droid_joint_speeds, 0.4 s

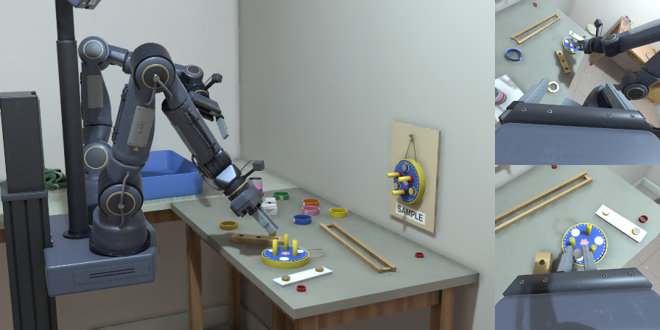R joints 8 12 5 136 71 -37 120, 422 -319 79, 56 -36 -74, -53 -85 0, 18. L joints -15 3 -3 107 36 65 120, 371 37 289, 2 -80 -60, -86 -33 40, 110. Torso joints 435. Base. Camera -172 -1765 579, 34 92 -21, 94 -35 -1

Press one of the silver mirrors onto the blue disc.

[0.10, 0.29, -0.01, 0.04, -0.51, -0.11, 0.50, 1.00, 0.00, 0.00, 0.00, 0.00, 0.00, 0.00, 0.00, 0.00, 0.000, 0.000, 0.000, 0.000]
